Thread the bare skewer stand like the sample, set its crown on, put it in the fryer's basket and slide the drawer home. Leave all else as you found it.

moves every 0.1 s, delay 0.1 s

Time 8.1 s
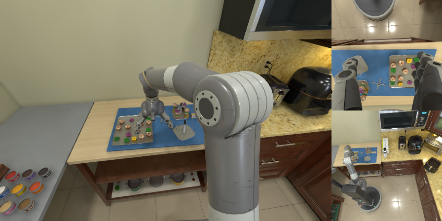C538 R483633382500600500400500497152t500408676i530590678m500590678r470590678e526534298 E498539

hold
Ri500503499r500503499
Ri500513494r500513494
Ri500520490r500520490
Ri500528482r500528482
Ri500522485r500522485
Ri500515489r500515489
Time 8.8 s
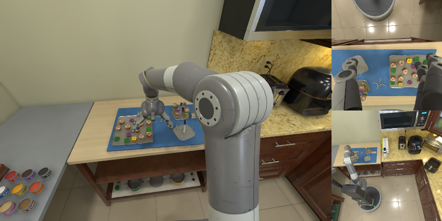C538 R483633382500600500400500497152t500407676i530613666m500590678r470613666e526534298 E498539

Ri500508494r500508494
hold
Rt500501500m500499500
R500498500t500509500m500491500
R500495500t500512500m500488500
R500495500t500511500m500489500
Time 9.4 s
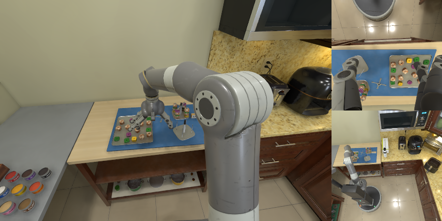C538 R483632382500600500400500497149t500412677i530624658m500585679r470624658e526534297 E498539

Rt500509499m500490499
Rt500508499m500489499
Rt500507500m500489500
Rt500507500m500488500
Rt500507500m500488500 B503500502
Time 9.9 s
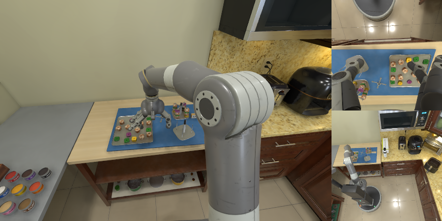C538 R483631382500600500400500497119t500425676i530624658m500567678r470624658e526533297 E498539

Rt500507500m500488500 B513500508
Rt500508500m500488500 B528500517
Rt500508499m500488499 B541501524
Rt500509500m500488495 B550501530
R499500500t500510500m500488489 B556502533
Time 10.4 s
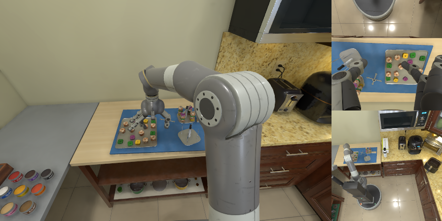C538 R483631382500600500400500497090t500435676i530624658m500549678r470624658e526533294 E498539

Rt500510500m500486483 B559502536
Rt500510500 B558502534
Rt500509500m500497493 B552501529
Rt500511493m500499498 B542501524
Rt500512489 B530501519
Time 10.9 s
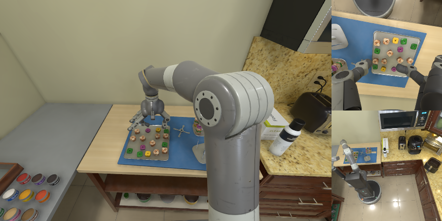C538 R483631381500600500400500497062t500448676i530624658m500534660r470624658e526534294 E498539

R501499498t500512485 B516500511
Rt500509489
Rt500506499i500499500m500493498r500499500
Rt500497503i500501499m500499500r500501499
Rt500499499m500501500
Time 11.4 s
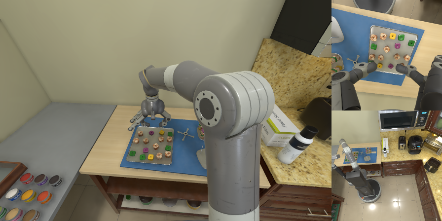C538 R483631382500600500400500497043t500464662i530622660m500531659r470622660e526533298 E498539

Rt500502495m500501500
Rt500505497i500501499m500492497r500501499
Rt500499499i500503497m500501500r500503497
Rt500500498
hold
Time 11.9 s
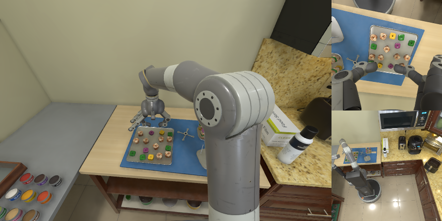C538 R483631382500600500400500497041t500465660i530621660m500529659r470621660e526533297 E498539

R500500500i500505496r500505496
R498502501500501500500
R495505502500503500500i500503497r500503497
R489513504500507500500
R481522508500510501500
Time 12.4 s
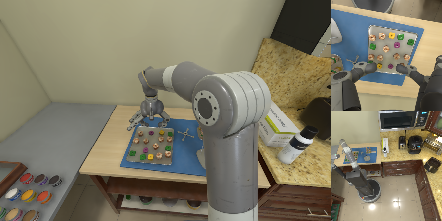C538 R480634383500600500400500503045t500465658i530625657m500533660r470625657e524535300 E498539

R475530510500512501500
R471533512501513501500
R474530510501514501500
R481521507501515501500
R486517505501516502500
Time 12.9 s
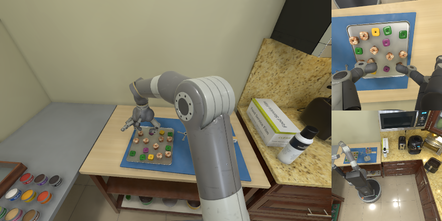C538 R468649387499600500403499525045t500465658i530625656m500533660r470625656e518541309 E498539

R484517506501517502500
R479524508501516501500
R474531510501513501500
R472533511501512501500
R475532510501513501500
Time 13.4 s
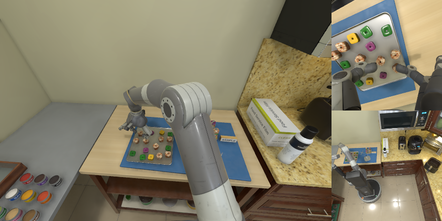C538 R457662392498600501415497552045t500465658i530625656m500533660r470625656e510549316 E498539

R481527507501511501500
R491520503
R498512501
hold
hold
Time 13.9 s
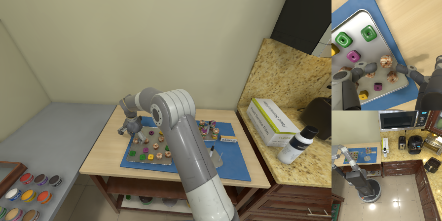C538 R450673395497600502422496562045t500465658i530625656m500533660r470625656e502557322 E498539

hold
hold
R500503500
R500507501
R500511501
R501512501
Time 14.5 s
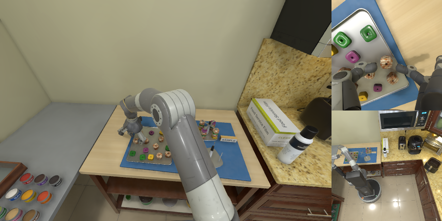C538 R450675395497600502422496562045t500465658i530625656m500533660r470625656e502558323 E498539

R501511500
R500508500
hold
hold
hold
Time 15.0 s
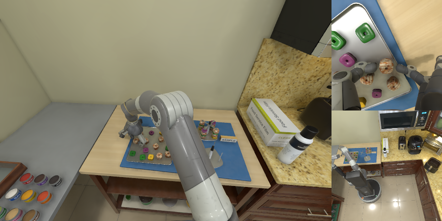C538 R450679395497600502422496562045t500465658i530625656m500533660r470625656e502560324 E498539

hold
Rt500502500m500496500
Rt500510500m500488500
hold
Rt500506500m500496500
Rt500501499i500497503m500499499r500497503
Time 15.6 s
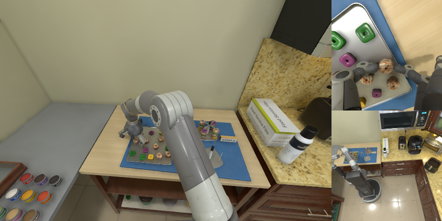C538 R450679395497600503422496562031t500470658i530625656m500525660r470625656e502560324 E498539

Rt500501499i500493506m500498498r500493506
R500499500m500497498
R501492499t500503499i500493506m500495498r500493506
R503484499i500492506r500492506
R515477495i500492506r500492506
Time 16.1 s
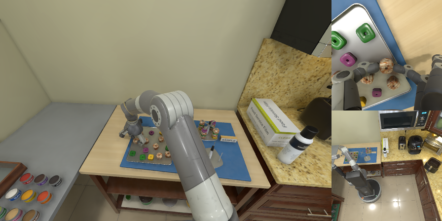C538 R450677395497600503422496562031t500471658i530618663m500525659r470618663e503558323 E498539

R528474490500499500500t500504499i500493505r500493505
R540478486i500493504r500493504
R546486483500498500500i500494503r500494503
R549490482499498500500
R549490482i500494503r500494503
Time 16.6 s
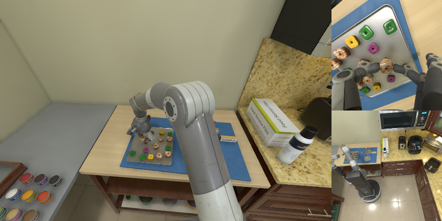C538 R467667389496600504421495561030t500472658i530607670m500525659r470607670e513546315 E498539

R549490483499499500500
R549491483499498499500i500495503r500495503
R549490483
R549490483500499500500
R549490483500498500500
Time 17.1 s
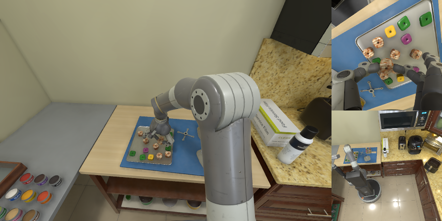C538 R494662379496600503419495558029t500472658i530601673m500525659r470601673e526536302 E498539

R549490482499498499500
R548490483499498499500
R549490483
R549490483499499500500
R549490483499499499500
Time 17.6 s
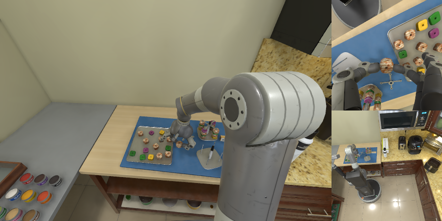C538 R520656370496600503417495555029t500472658i530600674m500525659r470600674e535529288 E498539

R549490483499498499500
R548491482
R548491483500499500500
R544491485500499499500
R533493488499499499500
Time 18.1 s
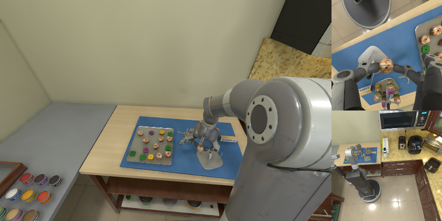C538 R547651360495600503415495553029t500472658i530600674m500525659r470600674e539526277 E498539

R521496493
R510499497
hold
hold
hold
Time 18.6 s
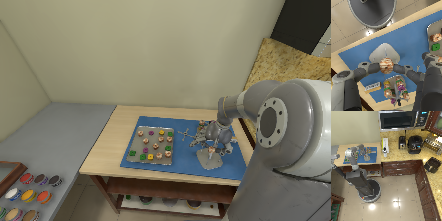C538 R558649356496600502415495552029t500472658i530600674m500525659r470600674e540526274 E498539

R498506497
R496512494
R497516495
R499516498
R500516499
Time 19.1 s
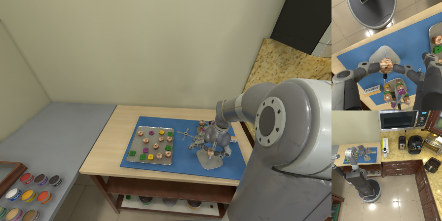C538 R556653354496600502415496552029t500472658i530600674m500525659r470600674e540526275 E498539

R500517500
R499526500
R500536500
R500538500
R500534500
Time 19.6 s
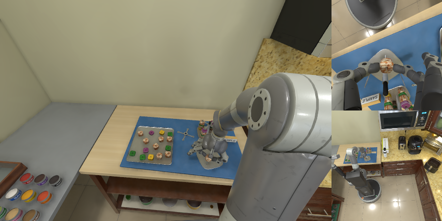C538 R556669354496600502415496552029t500472658i530600674m500525659r470600674e543530287 E498539

R500525499501499500500
R500515500
R500506500
hold
hold
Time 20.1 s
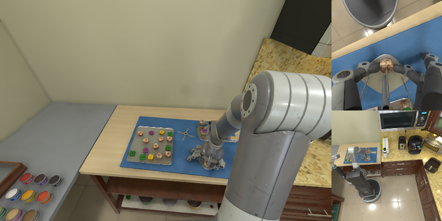C538 R556679354496600502414496552029t500472658i530600674m500525659r470600674e545532293 E498539

R500499500t500502499m500497500
R500497500t500501500m500499500
R500494500t500499500m500501500
R500489500t500498500m500502499
R500476500t500496500m500503499
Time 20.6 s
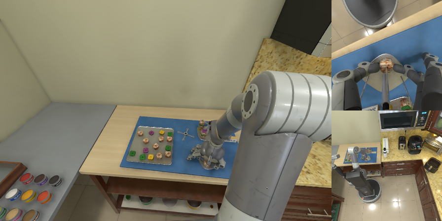C538 R556677354496600502414495552031t500471658i530600674m500526660r470600674e545531292 E498539

R499463500t500495500m500504499
R494456501t500494500i500512493m500505500r500512493
R487457502499502500500t500496500i500516490r500516490
R473472505499508500500i500518488m500503501r500518488
R460488507499514500500i500514489r500514489
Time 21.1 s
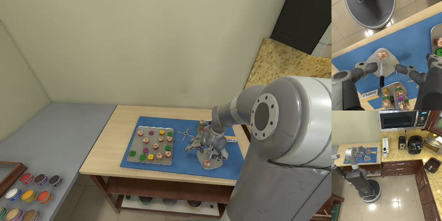C538 R550656355497600503417495556043t500465658i530614665m500532660r470614665e539526277 E498539

R451501508499516500500i500510492r500510492
R449506508499516500500
R449508508499515500500
R449508508500515500500
R449507508500513500500i500501499r500501499
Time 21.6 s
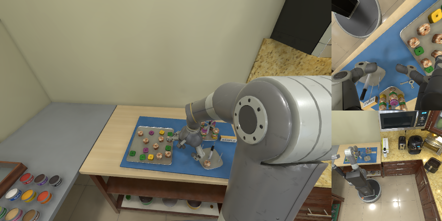C538 R525658359498600502435497576044t500465658i530624657m500532660r470624657e536527280 E498539

R450507508500512500500
R455506507500513500500
R461506506500515501500
R463505506500516501500
R462505506500515500500
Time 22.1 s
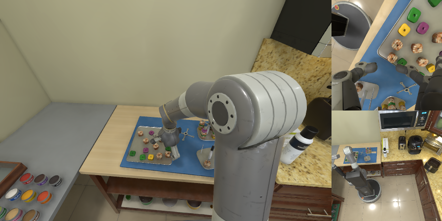C538 R501662364499600502458498591044t500465658i530625657m500532660r470625657e529530290 E498539

R457506507500513500500
R452507508500512501500
R450508509500513501500
R449508508500514500500
R449507508500515500500
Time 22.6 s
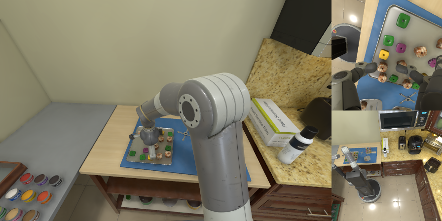C538 R475665368500600501483499599044t500465658i530625657m500532660r470625657e518536299 E498539

R450507508500515501500
R452508508500514501500
R456508507500513501500
R471511505500509501500
R487513502
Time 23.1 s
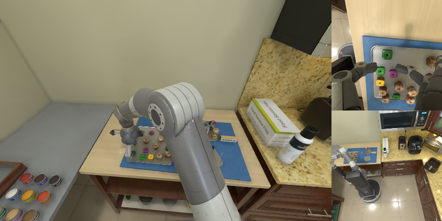C538 R449671372500600499511501599044t500465658i530625657m500532660r470625657e502547309 E498539

R497508500
R500502500501500500500
hold
hold
hold
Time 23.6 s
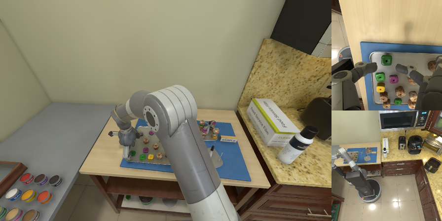C538 R448673373500600500512500599044t500465658i530625657m500532660r470625657e500548310 E498539

hold
R501503500
R501507500
R501512500
R500515500
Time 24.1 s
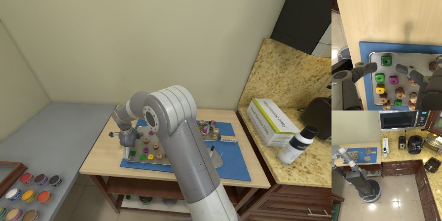C538 R448676373500600500512500599044t500465658i530625657m500532660r470625657e500549311 E498539

R500513500
R500508500
hold
R501501500
hold
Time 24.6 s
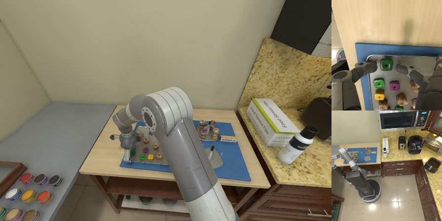C538 R448680373500600500512500599044t500465658i530625657m500532660r470625657e498551312 E498539

R500500500
Rt500502500m500496500
Rt500510500m500488500
Rm500488500
Rt500513500m500490500
Rt500502499i500498502m500499499r500498502
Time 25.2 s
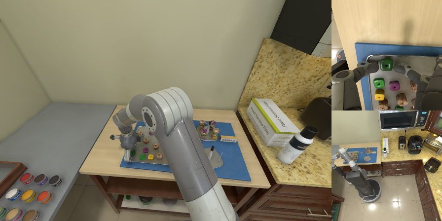C538 R448680373500600500512500599027t500472658i530625657m500523660r470625657e498551312 E498539

Rt500502498i500493506m500497497r500493506
Rt500500498
R500499500t500502498i500492506m500495498r500492506
R500495500t500503499i500492506m500496499r500492506
R500487500i500492506r500492506
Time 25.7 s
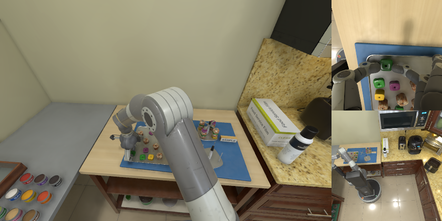C538 R448680373500600500512500599026t500473658i530618662m500522659r470618662e499551312 E498539

R503478500500499500500i500492505m500496499r500492505
R516471498500496500500i500492505r500492505
R531468495500492500500t500503499i500492505m500495499r500492505
R542469493499488500500t500504499i500493504r500493504
R547473493499486500500i500494504r500494503
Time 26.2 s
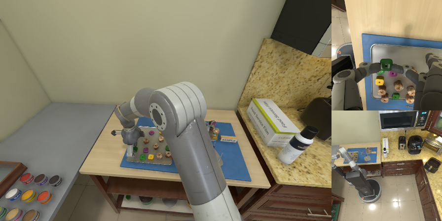C538 R455668372500600501505499600025t500473658i530606670m500522660r470606670e506543306 E498539

R549476493499486500500
R549476493499486500500
R549475493500487499500
R549475493500487499500
R549476492499488499500
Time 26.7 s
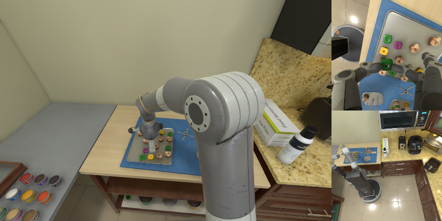C538 R481653368499600501479499598024t500474658i530601674m500522660r470600673e522532293 E498539

R549477493499489499500
R542483494499487499500
R537490495499484499500
R542499495499485499500
R550504494499488499500
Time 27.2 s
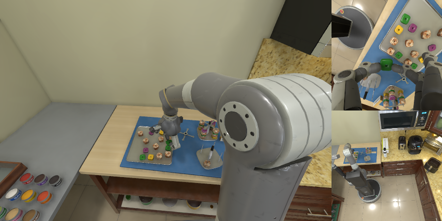C538 R508643363500600500452499588024t500474658i530600674m500522661r470600673e532527279 E498539

R555506492500489499500
R554507491500489500500
R554507492500487500500
R554507493500486499500
R553506493500487499500
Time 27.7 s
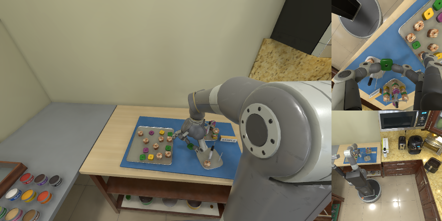C538 R534646359499600500435499576024t500474658i530600674m500522661r470600673e536526274 E498539

R549506492499488499500
R538505494499490499500
R524503497500494499500
R511501499500497499500
hold
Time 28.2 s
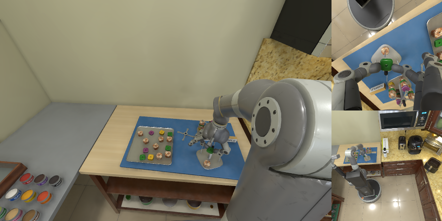C538 R557649356499600500421500561024t500474658i530600674m500522661r470600673e539526275 E498539

R500500500
hold
R499501499
R497505497
R496511496
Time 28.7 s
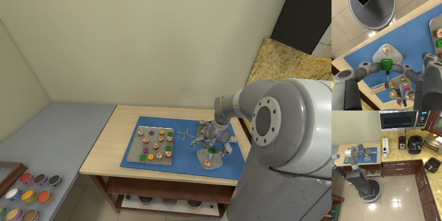C538 R558649355500600500420500560024t500474658i530600674m500522661r470600673e539526275 E498539

R496514496
R498515498
R499514499
R500514499
R500519500
